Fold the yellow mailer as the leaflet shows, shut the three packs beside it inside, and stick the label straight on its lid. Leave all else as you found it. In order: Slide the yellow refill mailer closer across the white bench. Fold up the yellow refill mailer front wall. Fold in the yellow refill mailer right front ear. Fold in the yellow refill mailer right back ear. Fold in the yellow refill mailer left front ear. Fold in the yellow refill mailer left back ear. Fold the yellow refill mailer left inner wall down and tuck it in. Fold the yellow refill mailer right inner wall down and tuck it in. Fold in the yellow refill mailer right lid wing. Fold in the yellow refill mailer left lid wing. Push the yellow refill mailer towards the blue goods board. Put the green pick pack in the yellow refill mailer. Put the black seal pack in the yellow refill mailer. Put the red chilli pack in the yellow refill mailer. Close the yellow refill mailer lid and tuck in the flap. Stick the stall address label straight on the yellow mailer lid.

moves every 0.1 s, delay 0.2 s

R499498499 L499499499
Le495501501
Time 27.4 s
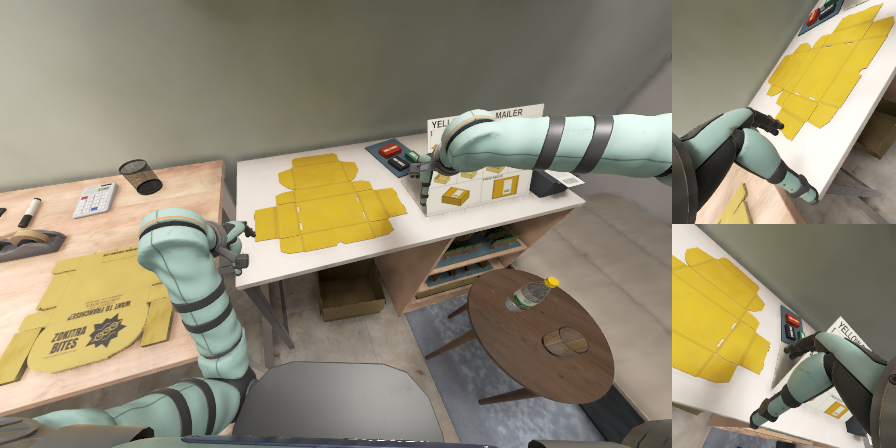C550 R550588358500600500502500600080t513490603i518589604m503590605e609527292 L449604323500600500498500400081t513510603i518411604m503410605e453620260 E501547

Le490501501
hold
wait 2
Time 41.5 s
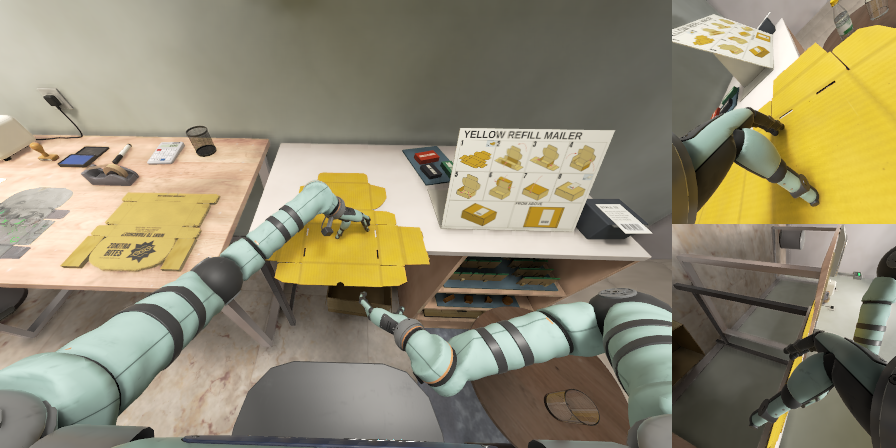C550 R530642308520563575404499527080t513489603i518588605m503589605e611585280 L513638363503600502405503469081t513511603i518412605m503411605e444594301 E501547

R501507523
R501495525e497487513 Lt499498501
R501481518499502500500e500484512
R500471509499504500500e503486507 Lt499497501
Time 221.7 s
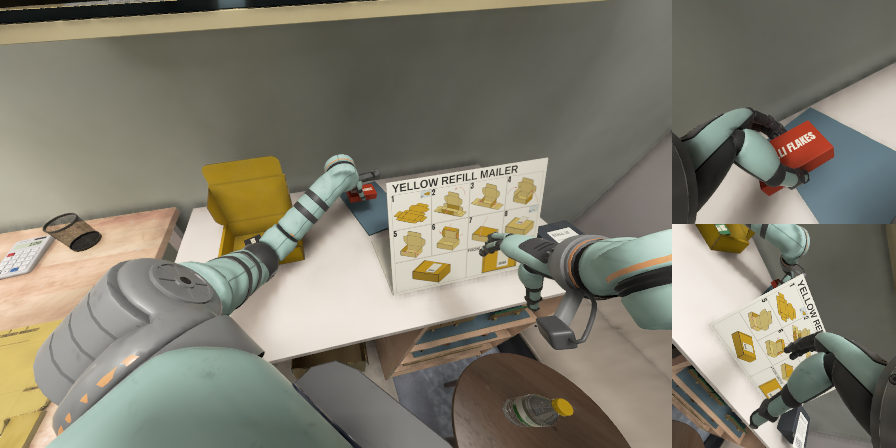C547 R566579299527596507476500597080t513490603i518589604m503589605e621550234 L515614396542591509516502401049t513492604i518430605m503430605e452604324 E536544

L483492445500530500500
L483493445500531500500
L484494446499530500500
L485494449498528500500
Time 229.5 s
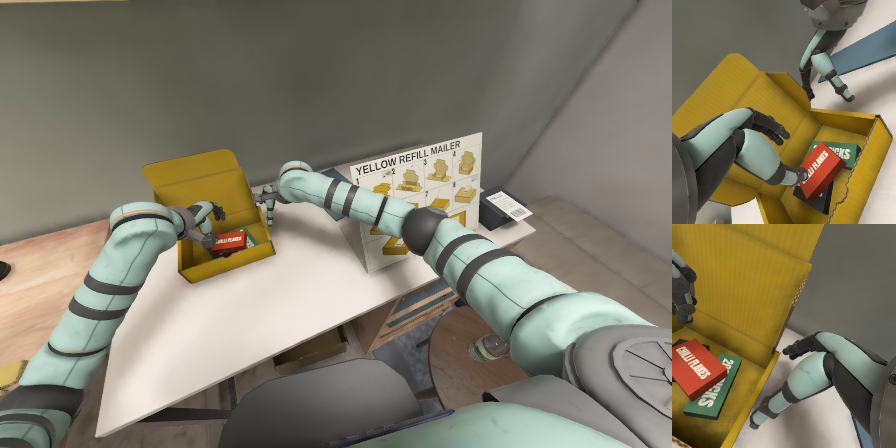C550 R451616366463591484461500592080t513490603i518586605m503589605e544579319 L428605343499598522502522402043t513489605i518433605m504433605e396602254 E488546

L501475497506499505500t500496500i500503500
L498464500506497502500i500502500m500501500
L494447505507495501500t500493499i500505499m500502499
L490434509507492500500t500499500i500501500m500501500
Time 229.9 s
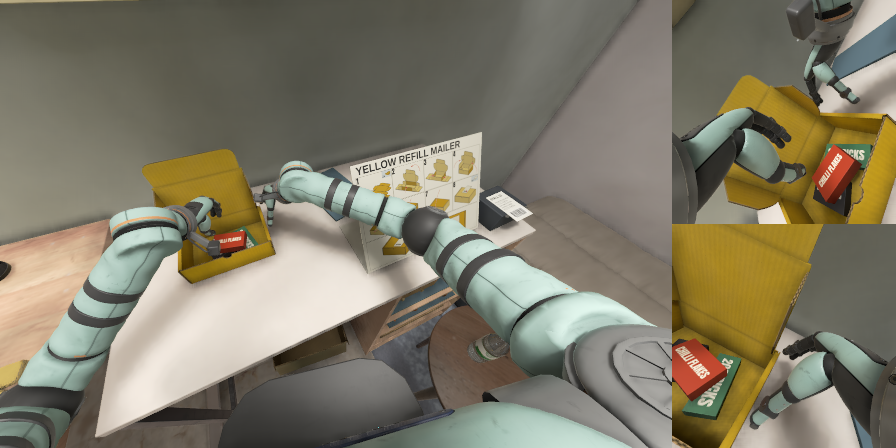C550 R451616366463591485461500592080t513490603i518586605m503589605e544579319 L429598341486594531499531405033t513484605i518439605m504439605e396601255 E488546

L488435512506491499500i500499500
L488446516505492499500
L487468524503495499500
L485487530
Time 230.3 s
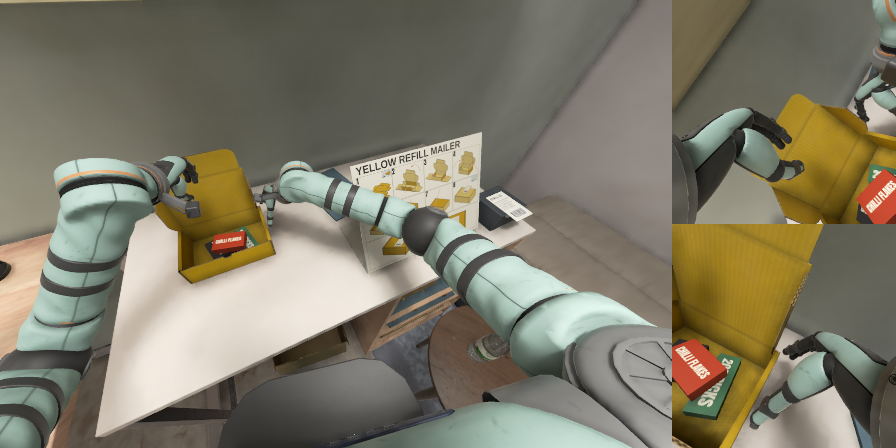C550 R451616366463591485461500592080t513490603i518586605m503589605e544579319 L424572345483591538508540409028t513481604i518441605m504440605e397593268 E488546

L483495535
L484497536
L490499523
hold
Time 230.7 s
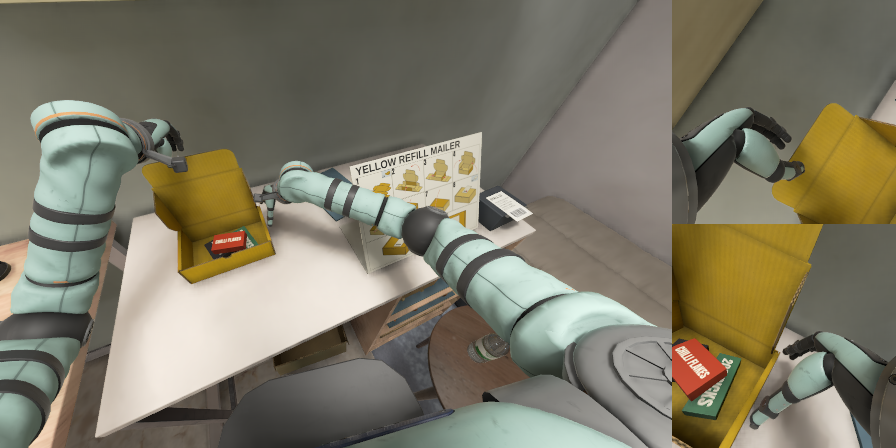C550 R451616366463591485461500592080t513490603i518586605m503589605e544579319 L417564359482590539513542410030t513482605i518439605m504440605e397584276 E488546

hold
hold
hold
hold
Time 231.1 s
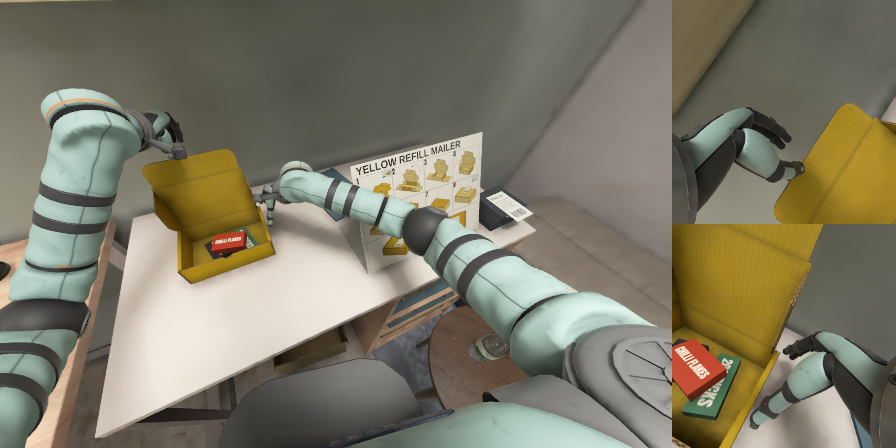C550 R451616366463591485461500592080t513490603i518586605m503589605e544579318 L414564364482590540513542410030t513482605i518439605m504440605e397582277 E488546

Le487486497
Le474472492
L501498499e471465491
Le475463492
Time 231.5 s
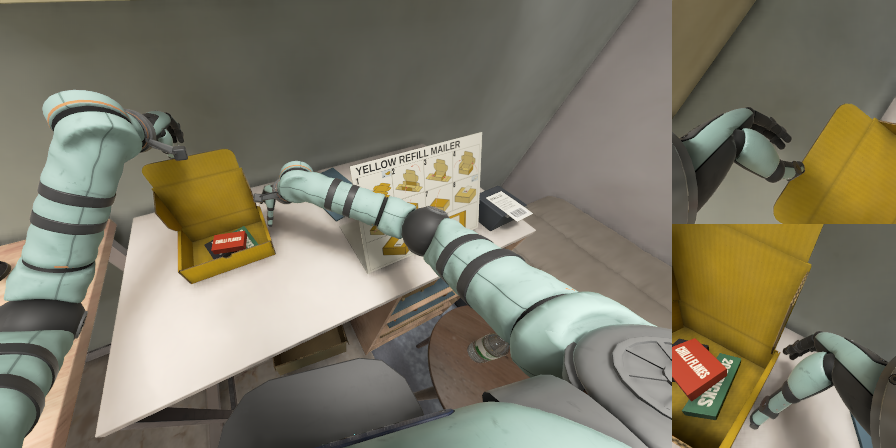C550 R451616366463591485461500592080t513490603i518587605m503589605e544579318 L414564365482590540513542410030t513482605i518439605m504440605e395580276 E488546

Le479463492
Le485467493
hold
L501498498
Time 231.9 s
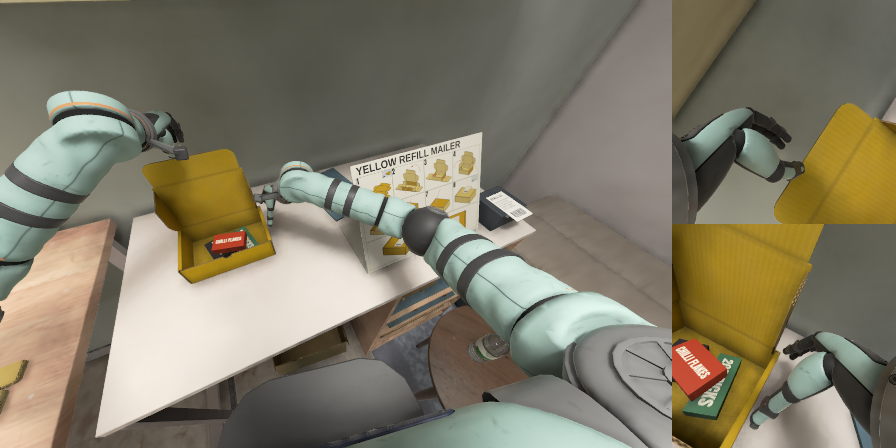C550 R451616366463591485461500592080t513490603i518587605m503589605e544579319 L415564365482590540513542410030t513482605i518439605m504440605e384564273 E488546

hold
hold
hold
R495501496
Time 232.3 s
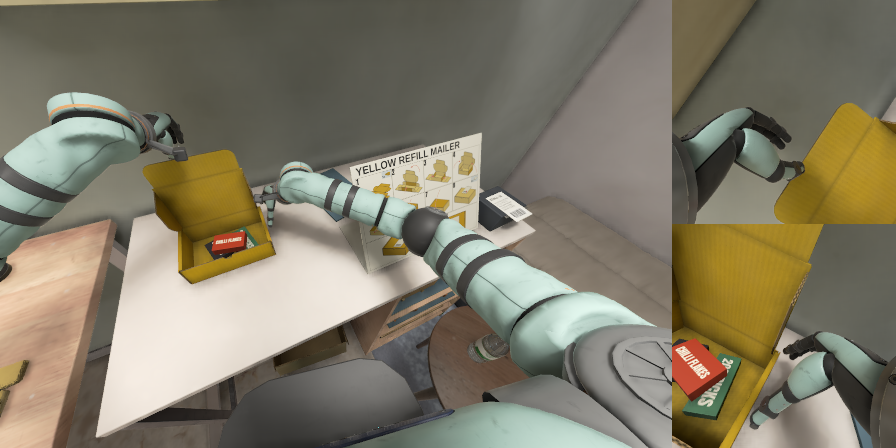C550 R451616366463591485461500592080t513490603i518587605m503589605e544579319 L414564365482590540513542410030t513482605i518439605m504440605e381560271 E488546

R490504494 L502498499
R492505495
R495506496
R498506497
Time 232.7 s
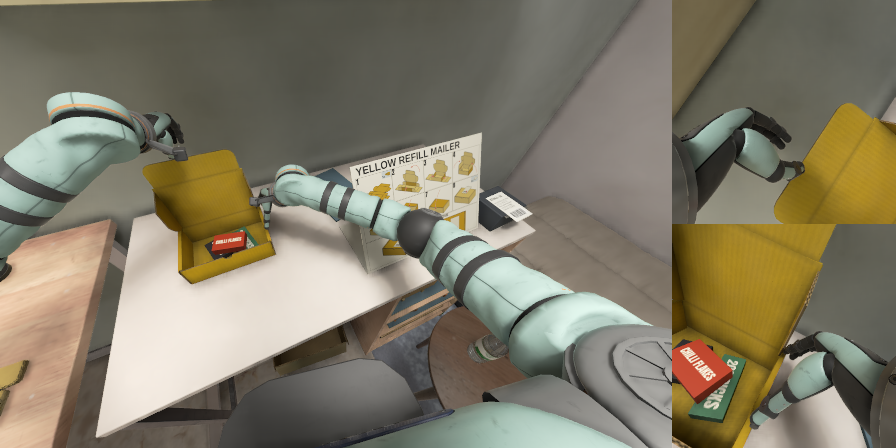C550 R448618365463591485461500592080t513490603i518588605m503589605e542579318 L414564365482590540513542410030t513482605i518439605m504440605e381560271 E488546

R500506498
R501505498
R501505498
R500506499i501502499
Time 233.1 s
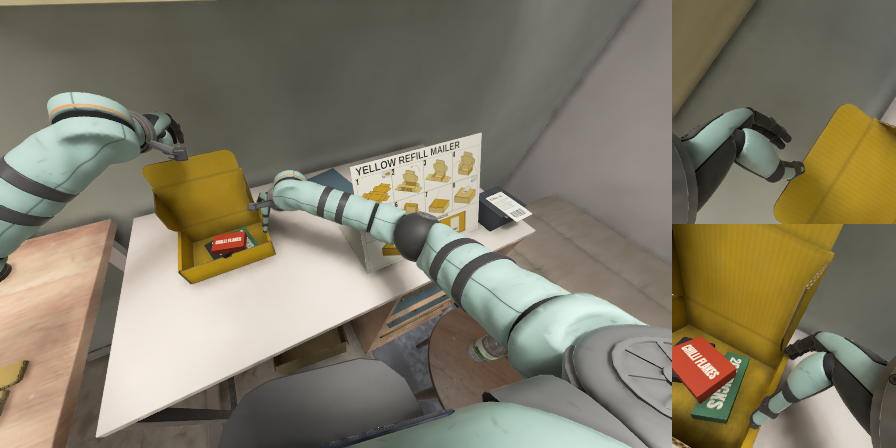C550 R447621365462591485462499592080t513490603i517588605m504589605e540580317 L414564365482590540513542410030t513482605i518439605m504440605e381560271 E488546

R500508499
R500509499
R499510499m498499502
R499509499497499499500i500504498m497499502
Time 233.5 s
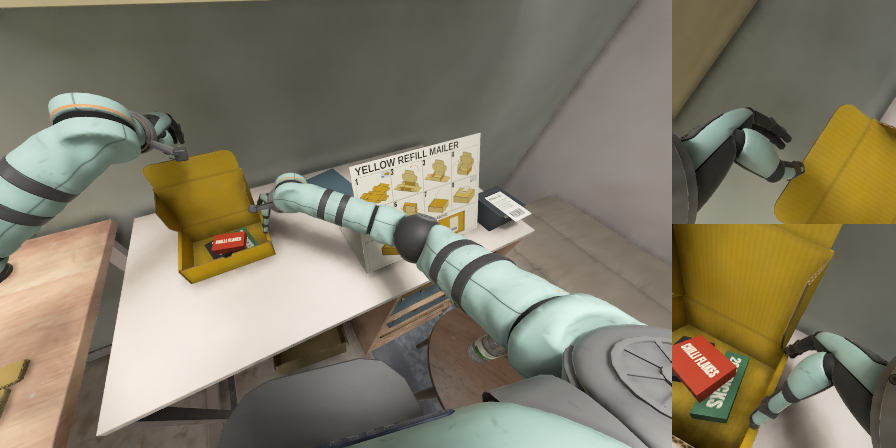C549 R447622365462591487462497592080t513489603i518587605m505590604e540581317 L414564365482590540513542410030t513482605i518439605m504440605e381561272 E488546

hold
Rt498500500m496499503
Ri501505498
Rt498501500m495499503
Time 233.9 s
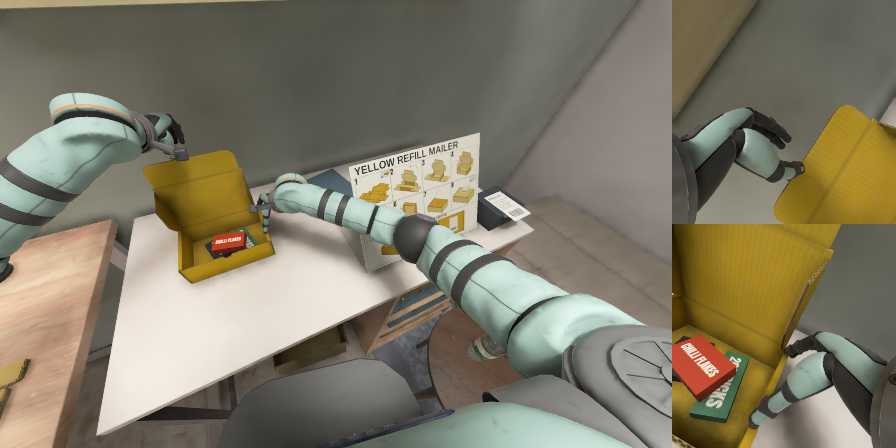C549 R447622366461591487462497592080t514489603i518587605m506590604e539581318 L414564365482590540513542410030t513482605i518439605m504440605e381561273 E488546

L499501501t500498500i500502500m500501500
Rm495499502 L499509501499500500500t500495499i500503500
Rt498500499 L498519502t500498500i500502500m500502500
Rt498499499m495498502 L498524502499500500500t500496500i500502500
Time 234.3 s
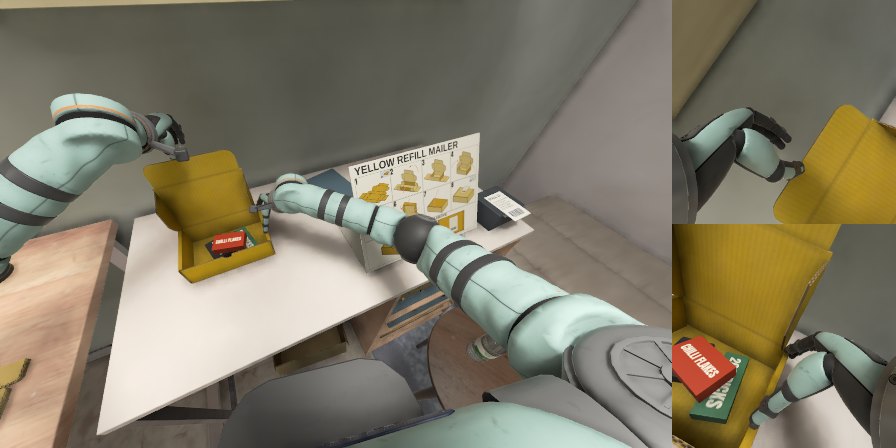C549 R447621366461591487462496592080t513490603i518589604m505590605e539582318 L414565366482590540513542410029t513481605i518440605m504440605e381561273 E488546

Rt498497498m494498502 L498525502498500499500t500489497i500507498m500504499
Rt498496498 L498524502t499500500i500501500m500501500
Rt498497498 L498523502498500499500t500495498i500504499m500502499
L498522502498500499500t500497500i500503500m500502500e500506498
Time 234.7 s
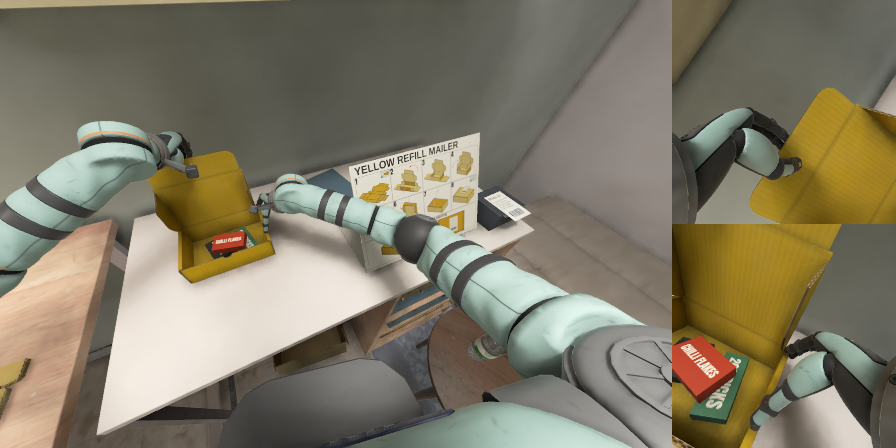C549 R447621366461591488462496592080t512488602i518589604m504590605e540582318 L414575366482591538513540409017t513474603i518445604m504443605e381565272 E488546

L498520501498500499500t501494499i500504499
L498514501502500501500t501494499i500504499m500502500
Rm494498501 L498508501509500504500t500494498i500505499m500503499
Rt501501501 L499505499521500510500t500494498i500505499m500504499
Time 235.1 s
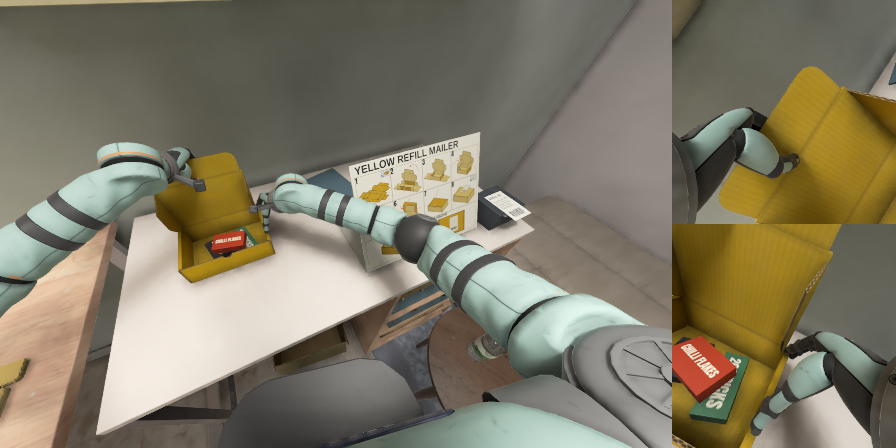C549 R447621366460591488462496592080t511486600i518589604m504590605e540582318 L413584366483592536513538409011t513470603i518448604m504445605e381569270 E488546

Rt501502502m493498501 L500504497532500515500t500493498i500505499
Rt502503503 L499504498535500516500t500492498m500503500e505537477
Rt501503502m493497502 L498505501535500516500t500490497i500504499m500503500e510533482
R499510500t501502501i501502499 L497506504534500516500t500488496i500504499m500503499e514531487
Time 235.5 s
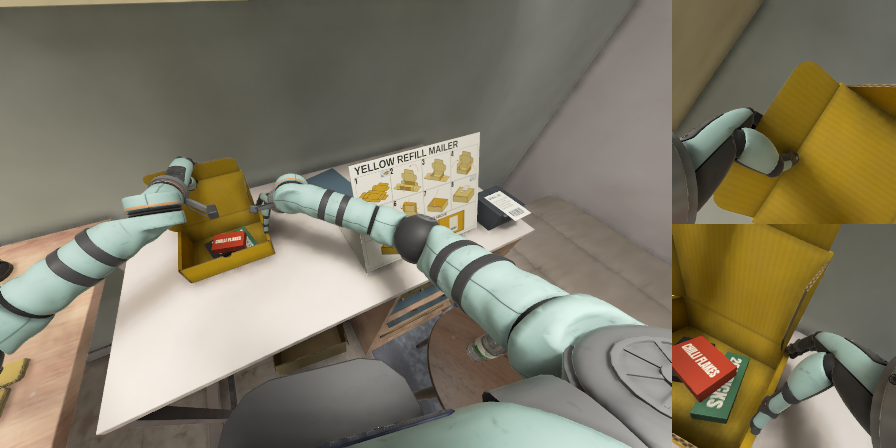C549 R447621366461591488461496592080t512487601i518590604m504591605e540582318 L413585366470570565505569428006t514469602i518452603m504449604e381578264 E488546

Ri501501499m498498501 L497506504534500516500t500487495i500505499m500503499e517528494
Ri500500499m504501499 L497507503535500516500t500486495i499506498m500503499e520523503
Rt498506502m505501499 L499506502533501516500t500487495i499508498
Ri499500500m504501499 L501503501519502510500i499509497m500502500
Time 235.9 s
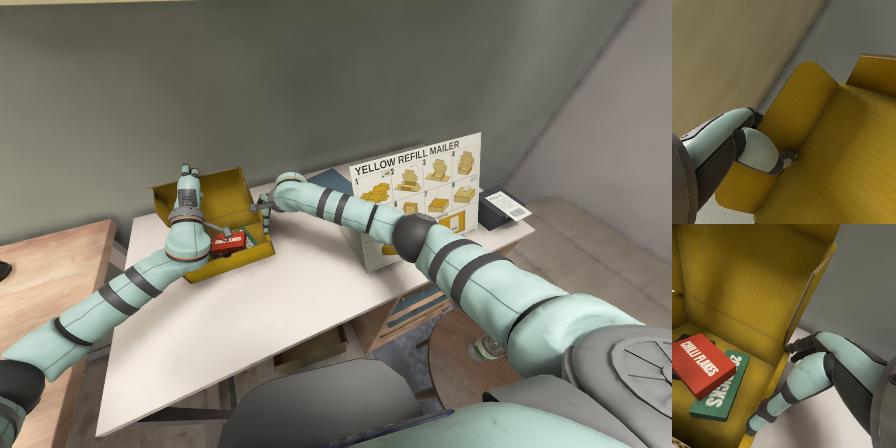C550 R447622365462591484461500592080t515484601i519590604m498588606e539581317 L412586367458523588487594469000t515466602i518453604m504452603e387591258 E488546

Rt497505501 L501498499503501502500t499492497i500506498m500501500
Rt497503500i500499500 L501493495487500494500t501498499i500502499m500499500
Rt496501500 L503488492475499488500t501500500i500500499m500499500e484492487
Rt496499500i499498500 L506483489470500485500t500501500i500499500e482485493
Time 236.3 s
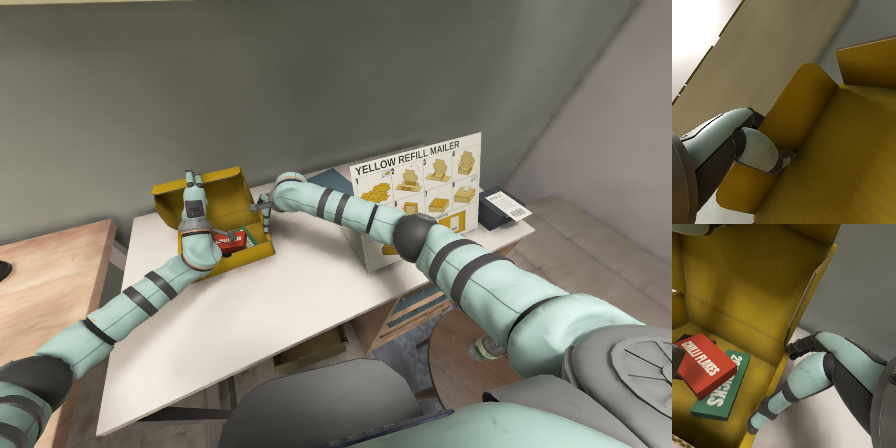C550 R447622365462591484461500592080t514486601i518591604m502589605e539581317 L412587367458504591478596486000t514465602i517453604m504454603e392596260 E488546

Rt496500500i499498500m501501500 L508480487470501486500t499498499e484480500
Ri499498500 L510478484480501492500t500498499m500499500e489484501
Rt496501500i499498500m502501500 L510475482t500502500i500496500m500496500e494491500
Rt496501500i499499500 L509473482t500503500e496495499
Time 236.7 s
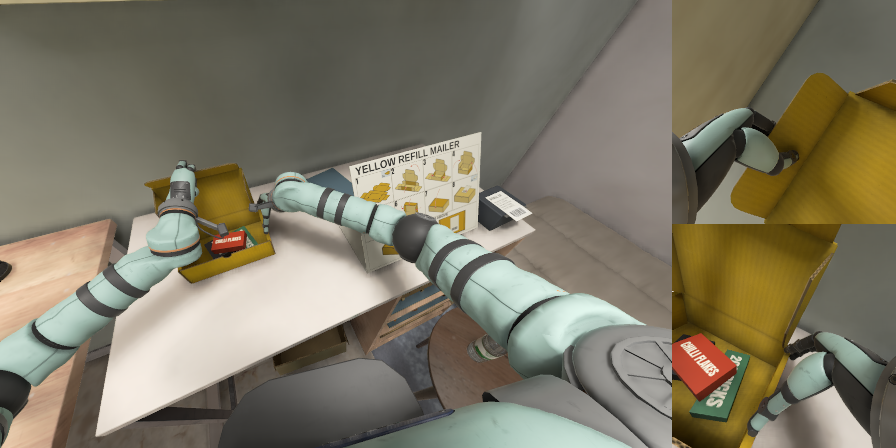C550 R447622365462591485461500592080t513484600i518590604m503589605e539581317 L415581362463548580496585447002t515467603i517451604m504453603e385590256 E488546

Ri499499500 L507474483502500501500e497496499
Rt495501500i499499499 L504483490t499504500m500497501
Ri499500499 Lt499505502i500498501m500497502
Ri499500499m502501500 Lt499506502m500496502
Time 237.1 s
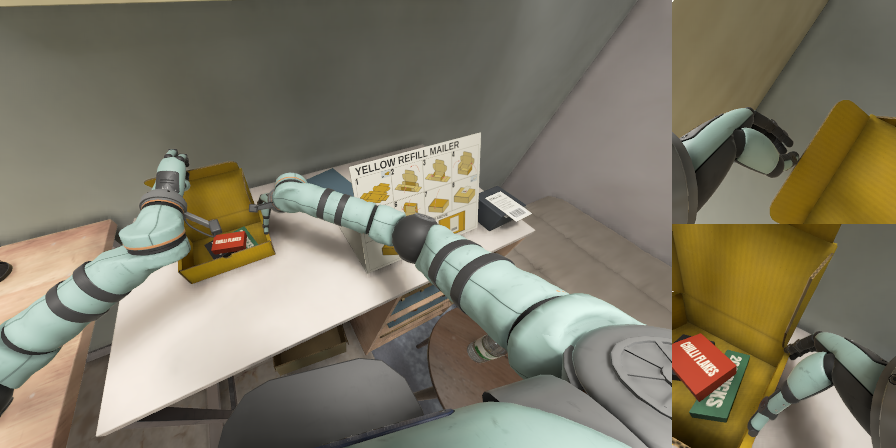C550 R447622365462591485462499592080t513484600i518590604m503589605e539581317 L419571354463549579496584446008t515469602i517448604m504449603e383587256 E488546

Ri499500499 Li501498501
Rt495501500i499500499 Lt499503500
Ri498501499 Lt499502500i500499500m500499500
Ri498501499m503501500 Li500499500
Rt494501500i498501499 L500499501
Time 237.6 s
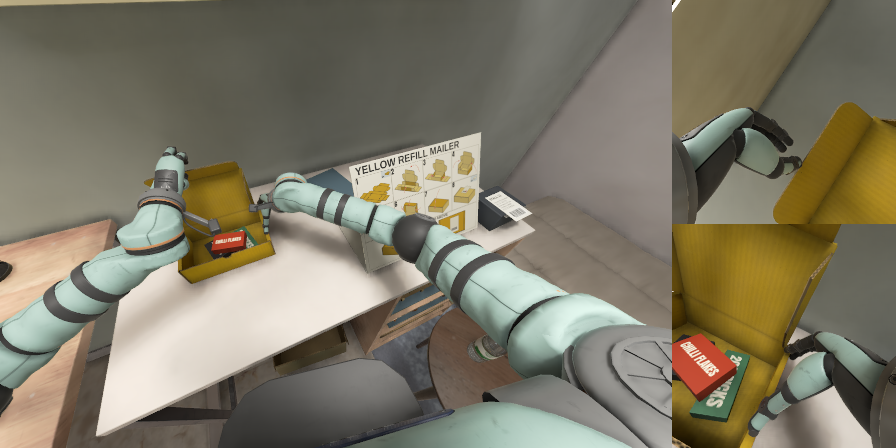C550 R447622365462591485462499592080t513484600i518590604m503589605e539581317 L419570354463549579496584446018t513476604i518446605m504445605e383587256 E488546

Ri498501499
Ri498502499
hold
Ri498502499
Ri498502499 L499498499509499500500
L499496498524497502500e510520492
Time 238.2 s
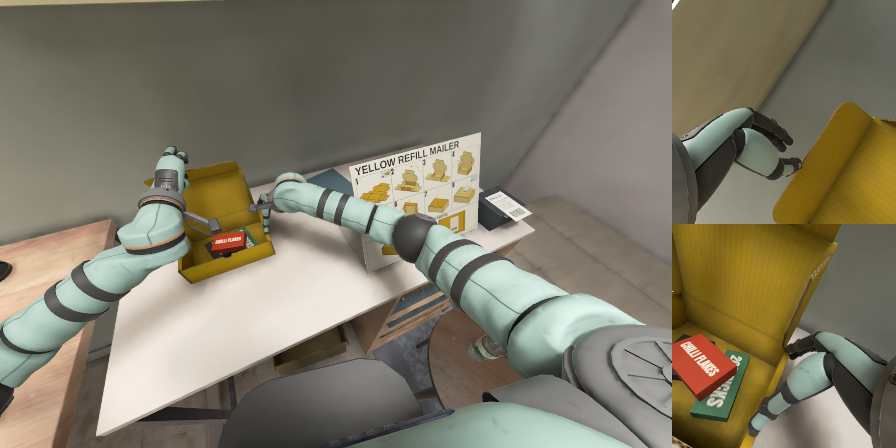C550 R447622365462591485462500592080t513485600i518590604m503590605e539581317 L419570355463549579496584446019t513477604i518445605m504445605e383587256 E488546

Ri498502498m503501499 L499495499531497503500e514523494
L499495502528498503500e515518499
Rt494501500i498501499 L497497508519499502500
Ri498501499m504500500 L494499516
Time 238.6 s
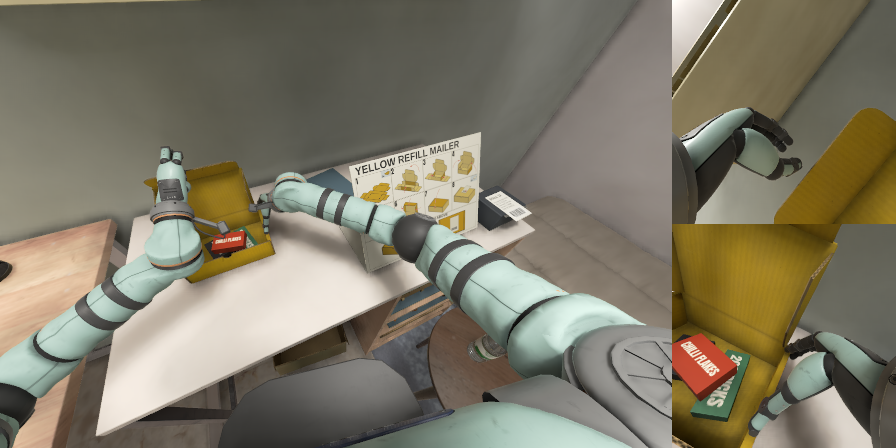C550 R447622365462591485462500592080t513485600i518591603m503590605e539581317 L418568355459520589495597476019t513477604i518445605m504445605e386593254 E488546

Ri498501498 L494505514503500501500
L498512503503500501500
Ri498502498 L502517494504500502500
Ri498502498 L504519491505500502500
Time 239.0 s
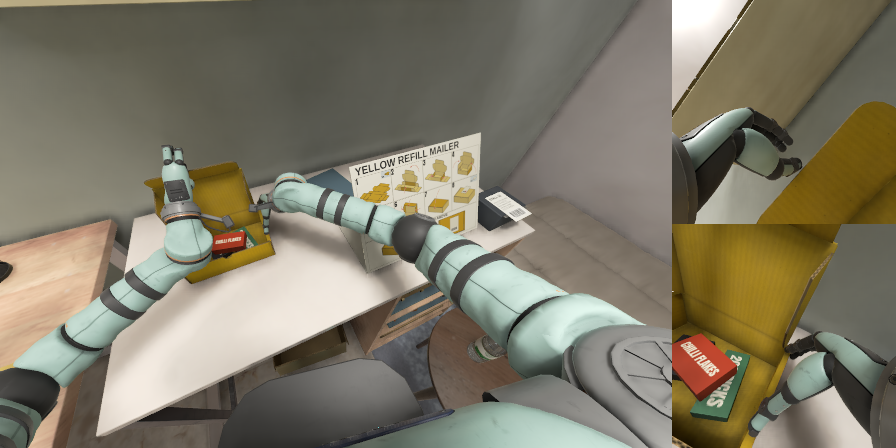C550 R447622365462591484462500592080t513484600i518591604m503590605e539581317 L416569360459507591493599490019t513476604i518445605m504445605e390596256 E488546

Rt493501500m504500501 L504521491505500502500t500504501
L502523494503500502500t500505501
L501522497502500501500t500507501i500499500m500499500e504506498
L501518499t500509501
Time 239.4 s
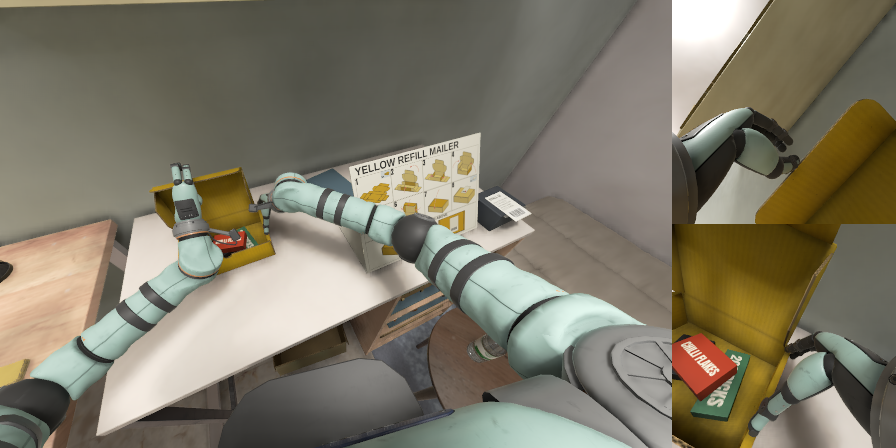C549 R447622366462591484462500592080t512485600i518591603m503590605e539581317 L418577356459499591490599497015t513472603i518445605m504445605e392600254 E488546

Rm504499500 L499511501494500499500t501513501i500497500m500496500
Rt494502499 L498503503483500497500t501513501
Ri499502498 L497498506472501494500t501514501i500495500m500495500e486487498
Rt493503499i499502498 L496496508464502492500t500514501i500495500m500496500e482478505
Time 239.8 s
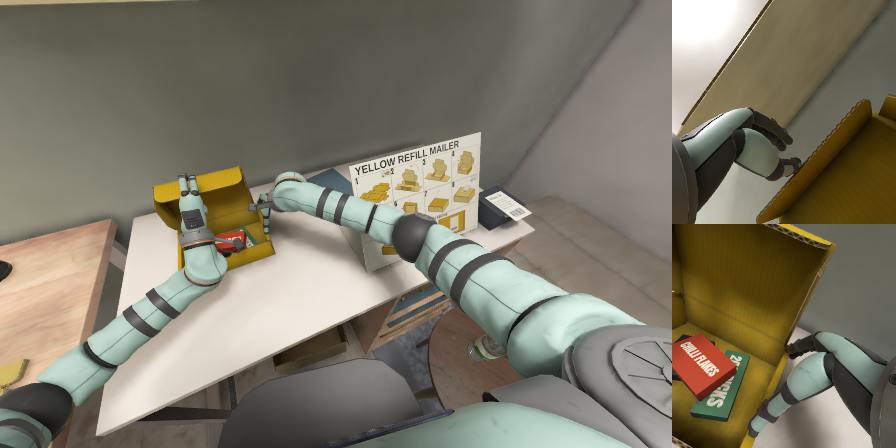C550 R447622365462591484462500593080t512484600i518591603m504590605e539581317 L418583356459504591491599491023t513478604i518443605m504442605e393601252 E488546

Rt492502499 L498496509463503491500t499514500i500495500m500495500e483473513
Rt492501500 L499498509466504492500e486472518
Rm503498501 L499500508469505492500t498512499i500496500m500496500e488471519
Rt492501500 L499501508470505492500m500497500e490469520
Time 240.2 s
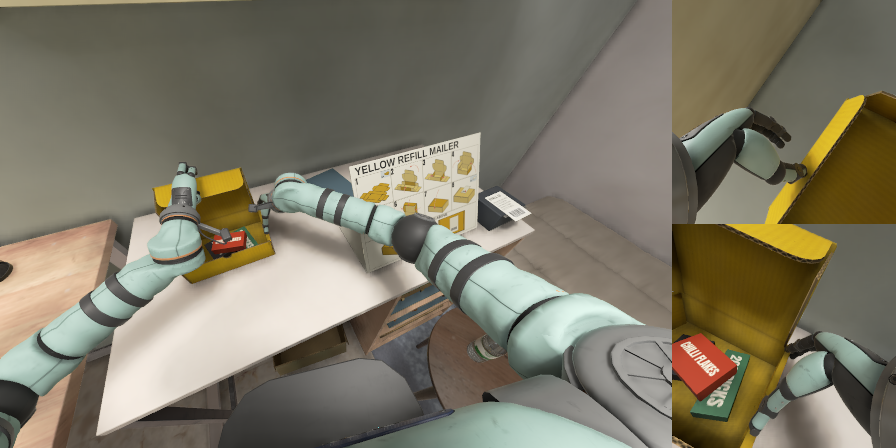C549 R447622366462591485462500593080t512485600i518591603m504590605e539581317 L417583359465552577501583444038t514487604i518437605m504437605e386593254 E488546

L499501508471505491500t498510499i500495500m500495500e493468521
Rt493501499 L499502507472505490500t498508500
L499503506474505491500t499508500i500495500m500495500
Rm503498500 L499503506476505491500t499505500
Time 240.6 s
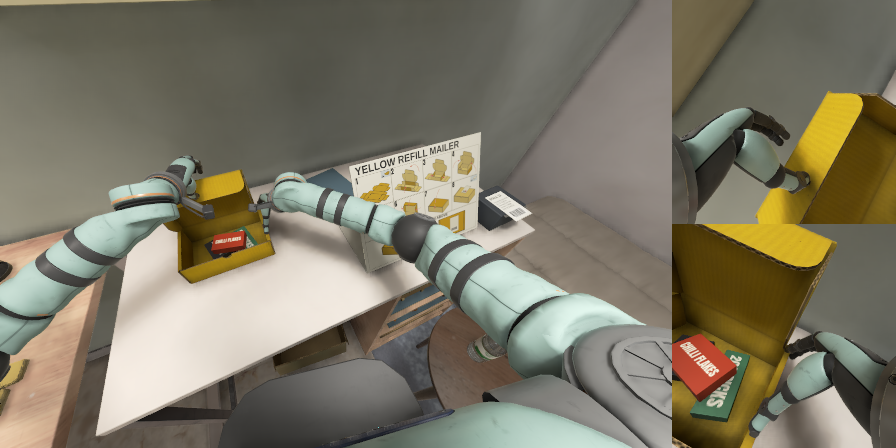C550 R447622365462591485462500593080t512484600i518591604m504590605e539581317 L417585362478584549503551414051t513496604i518433605m504432605e382580263 E488546

Rt493501500 L500503504483504493500t499502500
L501501502492502497500t499499500
Ri498502498 Lt500497500
Ri498502498 Lt500495500
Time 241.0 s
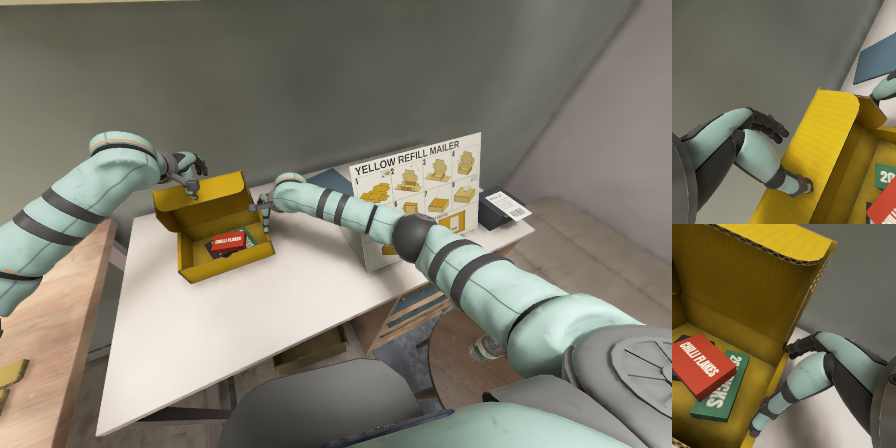C550 R447622365462591485462500593080t512484600i518591604m504590605e539581317 L417586363489597522502523403060t512501604i518429605m504429605e383570270 E488546

Ri498502498 Lt501495501
Lt501494501
Lt502494501
Ri499502498 Lt502494500
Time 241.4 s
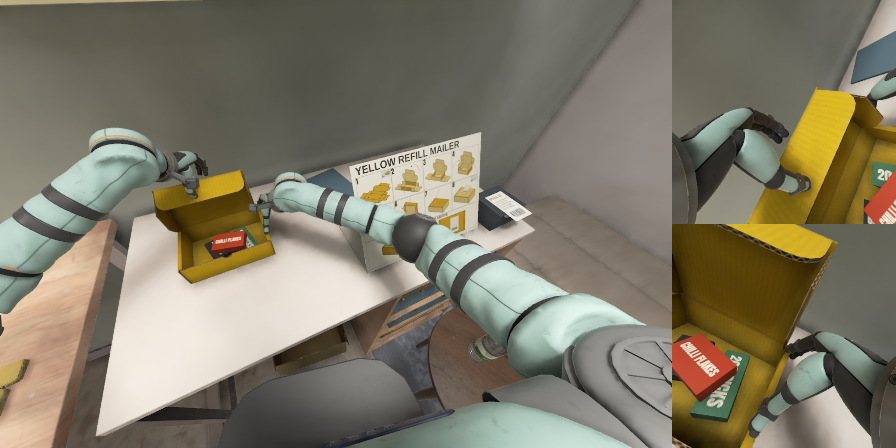C550 R447622365462591485462500593080t512484600i518591603m504590605e539581317 L417586363490597521501522402057t511498604i518429605m504429605e383569271 E488546

Ri499502498 Lt502495500
Ri499502498 Lt502495500
Ri499502498
Ri499502498
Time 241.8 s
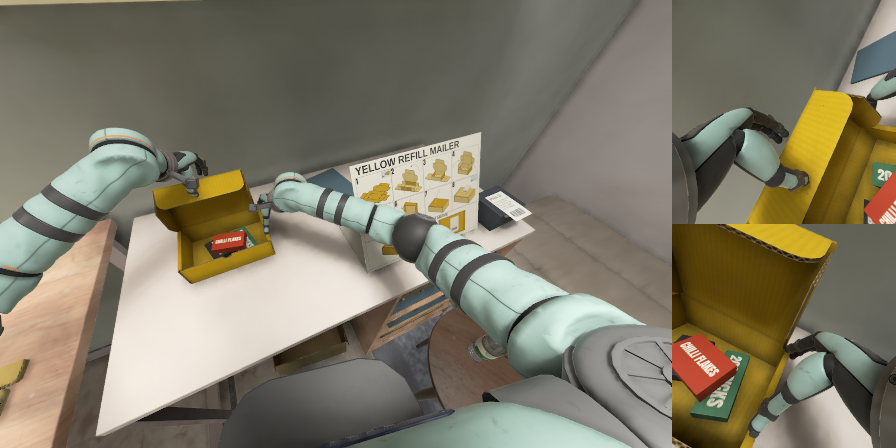C550 R447622365462591485462500593080t512484600i518591603m504590605e539581317 L417586363490597521501522402052t512493604i518429605m504429605e383569271 E488546

Ri498502498
Ri498503498 L501503498497500498500
L503511494484499492500t502498500
L505518490473499487500
Ri499502498m503497501 L507520487472500487500t501500500
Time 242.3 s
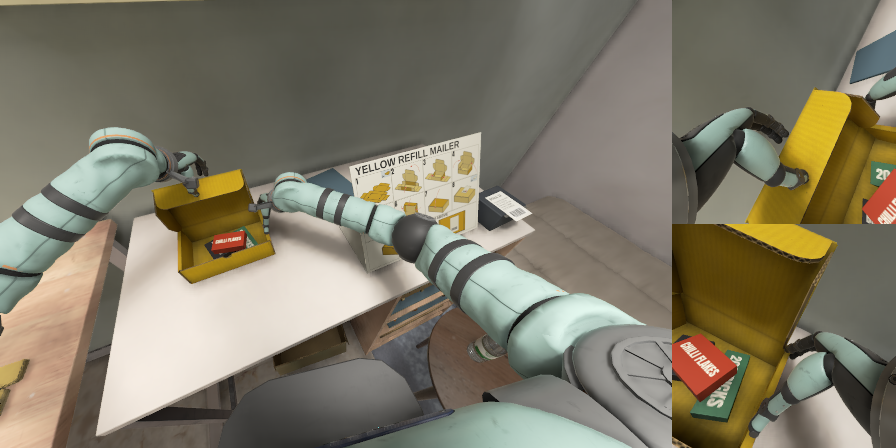C550 R447622365462591485462500593080t512484600i518591603m504590605e539581317 L417587363491598519501519402050t512492604i518429605m504429605e383569271 E488546

Rt494501499i499502498 L508520485478500490500t501500500
Ri499502498 L508518483492500496500t501500500
Ri499503498 L508516481505500502500t500499500
L508516480514500506500
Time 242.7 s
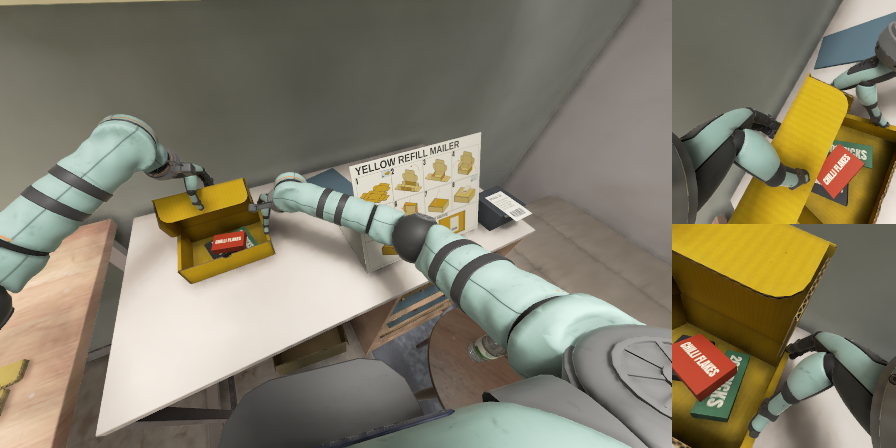C550 R447622365462591485462500593080t512484600i518591604m504590605e539581317 L420595356508598481502481402053t514493604i518427605m504428605e386566276 E488546

L508517481519500508500t499496500
Rt495501500m502497501 L508517484519500509500t498495500i500504500
L507517486518500509500t497496500i500503500
Rt495501500 L506517488517501508500t498493500i500505500m500501500
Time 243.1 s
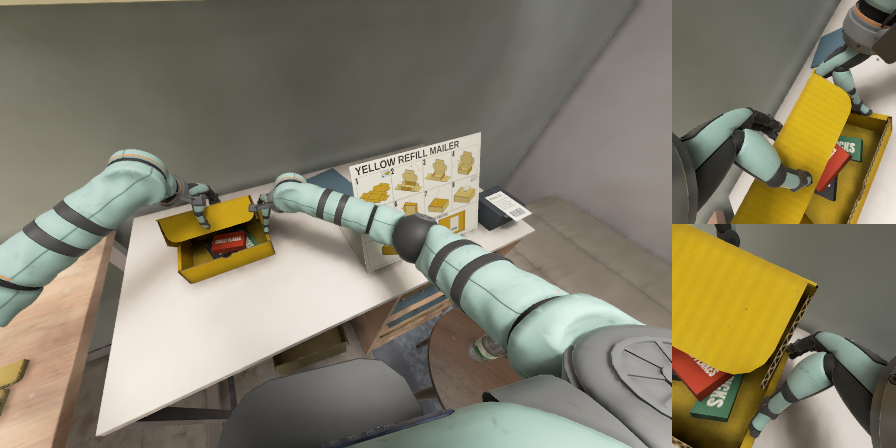C550 R447622365462591485462499593080t512484599i518591603m504590605e539581317 L424602349501600498504498400056t515496604i518425605m504428605e381573267 E488546

L505517490516501507500t498491500i500506501m500502500
Ri498502498m502497500 L504517491515500507500t499491500
Ri498502498 L504517492514500507500
Ri498502498 L503515494513501506500
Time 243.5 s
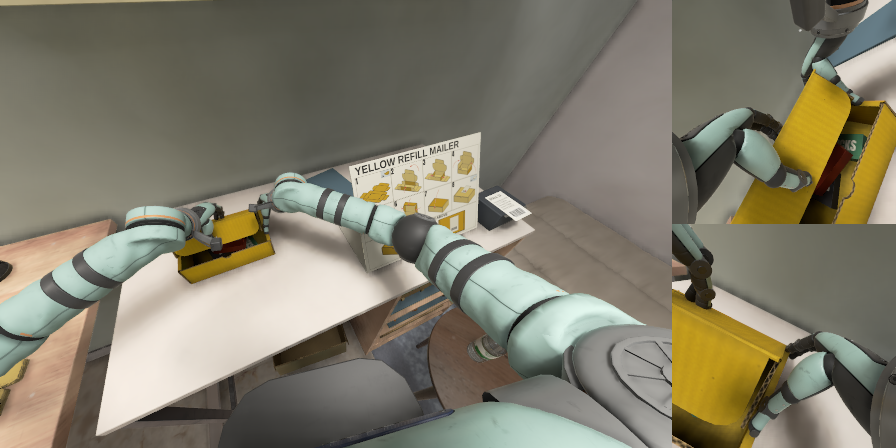C549 R447622365462591485462500592080t512484599i518591603m504590606e539581317 L426609344489597524502524403055t515495604i518426605m504429605e381583257 E488546

Rt495501500 L502513495511501505500m500501500
L502510496510500505500
L502508497508500504500t498494500i500504500
Rm502496500 L502504498t498496500
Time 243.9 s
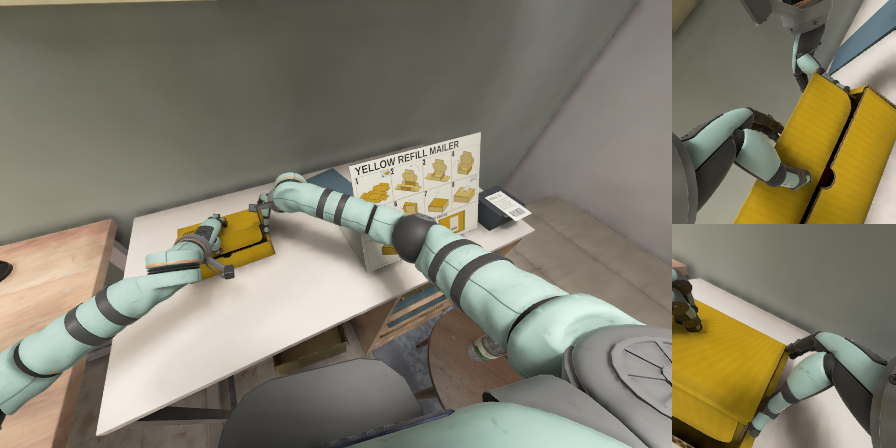C549 R447622366462591485462500592080t512484599i518591603m504590605e539581317 L427615342481589541499542409053t515494604i518427605m504430605e382591250 E488546

Ri499502498 Lt499497500i500503500m500499500
Ri499502498m502496501
Rt496501500i499501498
Rm502497501 L500498501497501499500t499496500
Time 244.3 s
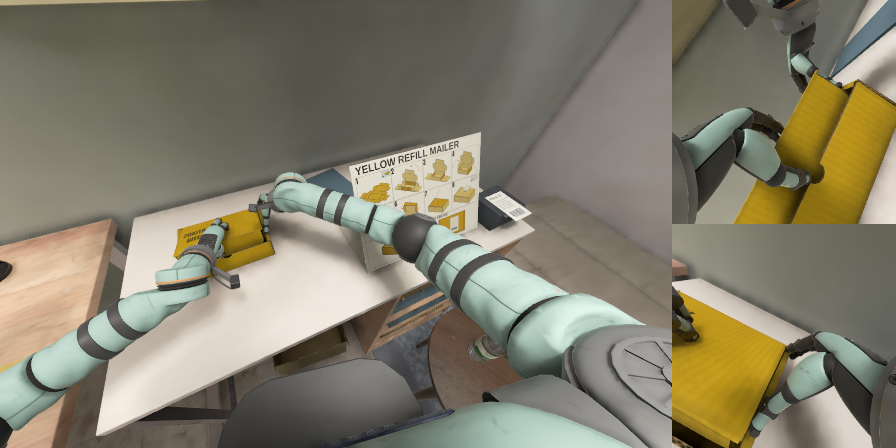C550 R447622365462591485462500592080t512484599i518591603m503589605e539581317 L427617341477585547498548412053t514494605i517426605m503430605e384594247 E488546

L499495501488500494500i500505500m500501500
L499493501478499489500t499494500e493478522
L500493502470500486500t499493500i500506500
L499493503468501485500i500505500
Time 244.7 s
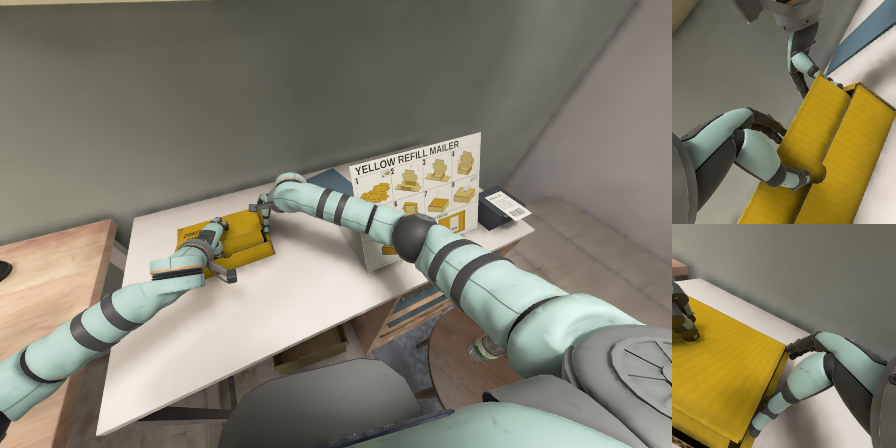C549 R447622366462591485462499592080t512484599i518591603m503589605e539581317 L427617341483592536501537407054t515494605i517426605m503429605e383592249 E488546

L500496502469501486500t499496500m500502500
Ri498502498 L500499501475500488500t499494500i500506500m500503500
Ri498502498 L501501501486500493500t499492499i500507500m500504500
Ri498502498m502498501 L501503501t500492499i500507500m500505500
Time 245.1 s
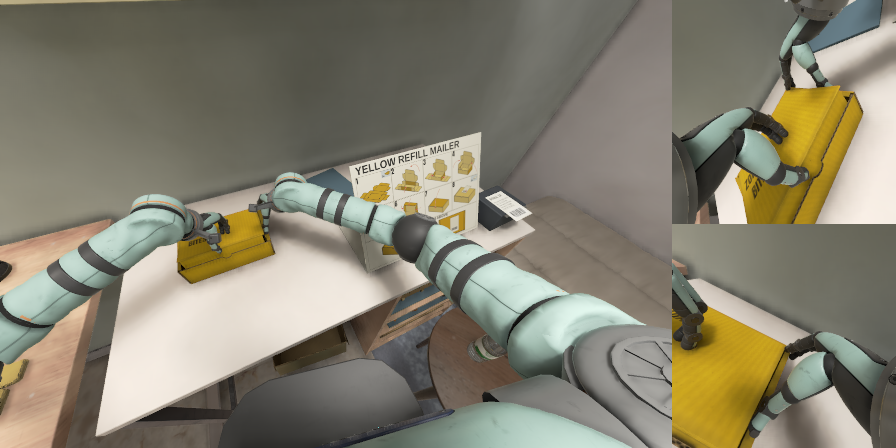C550 R447622365462591485462499592080t512484599i518591603m503589605e539581317 L427615340503600492504492400048t514489605i517429605m503430605e382580261 E488546

Ri498502498 L501503501500500500500t499502500i501502500m500502500
Ri498502498 L501503501502500501500t499502500i501503500m500503500
Ri498502498 L501503501t499499500i500502500m500501500
Rm502499500 L501503501502500501500t500491499i500505500m500502500
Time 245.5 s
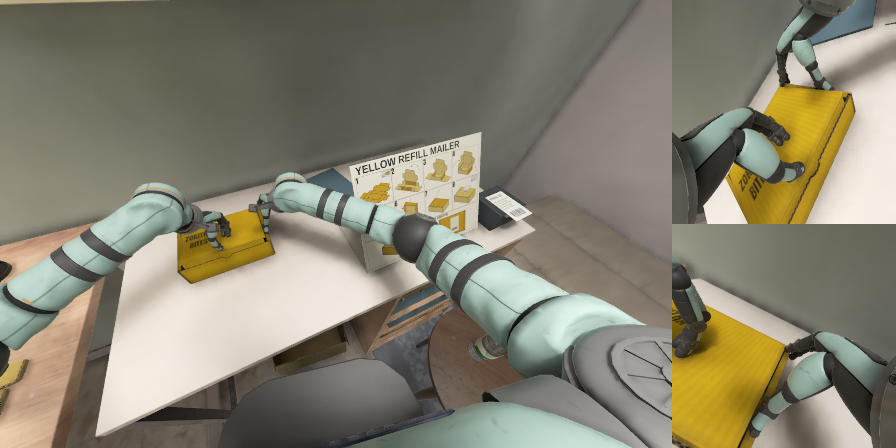C550 R447622365462591485462499592080t512484599i518591603m503589606e539581317 L428616341507599485503485401037t513484604i518435605m503434605e383579264 E488546

Rt496501500 L501503502503500501500t501481496i500511498m500505499
R500503498 L501504502503500501500t501482496i500511498m500506499
R501496499 L501504501503500502500t502477492i499516496m500509498
R502488500t496502500i497501498 L501504501504500502500t502482493i499514496m500510498
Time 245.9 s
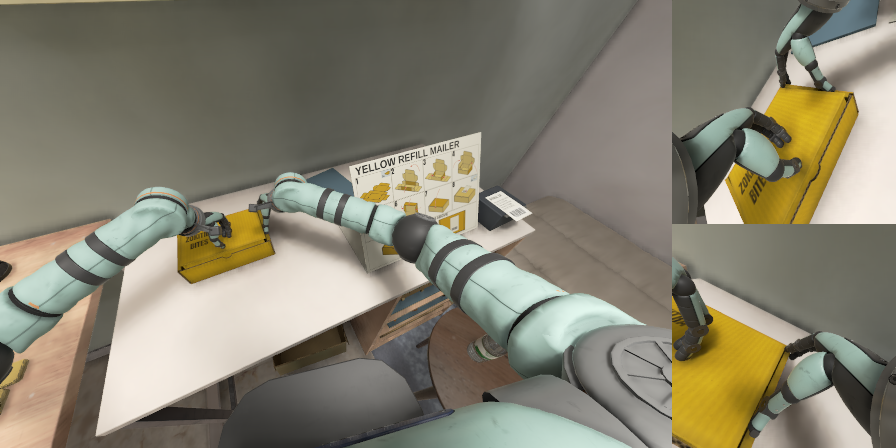C550 R447622365462591485462499592080t512484599i518591603m503589605e539581317 L428617342505599489504489401021t513473602i518442604m503438604e383580264 E488546

R504480500500499500500 L501504500504500502500t501488495
R506475497501498500500t502506505i501497501m500497500 L502505498505500502500t498519506i501491503m500499502
R510474491502499498500t504510506i502496502m499499500 L503506497508500503500m500496503
R515474484504500497500t504505504i502499501m499500500 L502507497508500504500i501490503m500495503
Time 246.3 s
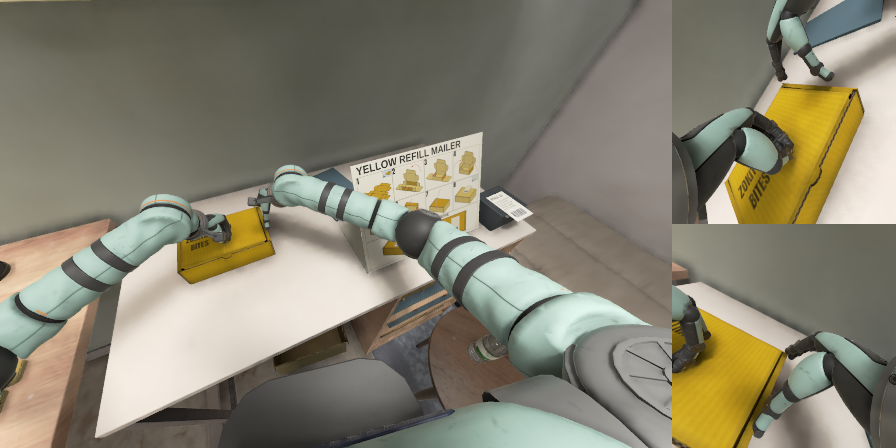C550 R448617365463591484461500592080t509486599i516589604m505588606e541579317 L428620342503600494504494400000t514459598i517452602m503448602e384582262 E488546

R520473477506500496500t502503502i501499501m499500500 L502504498505500503500i501492502
R523472474507500494500t501509502i500494501m499496500e523492506 Lm500497502
R524471474507500494500t500503500i500498500m500498500e521488506 L501503500t500504501i500493501m500497501
R524467477507500494500t500503500i500497500m500496500 Lt501504501i500493501m500497501
